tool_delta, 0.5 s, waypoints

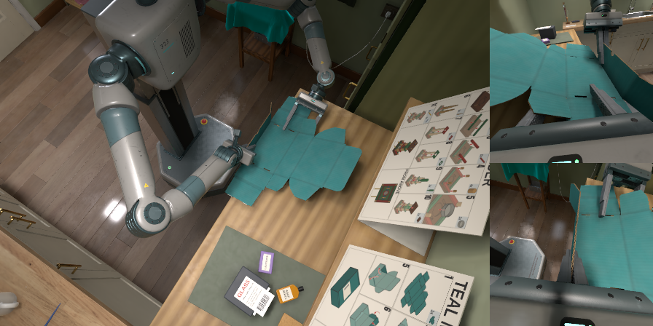R 17 1137 515, 39 77 51, 85 -8 -52, 3. L 204 1123 572, -47 46 -75, -85 -3 52, 92. Base. Camera 2053, -1 93 36, 100 1 0

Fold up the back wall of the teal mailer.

R505504496508501505498 L493488504502498502446 B500500500
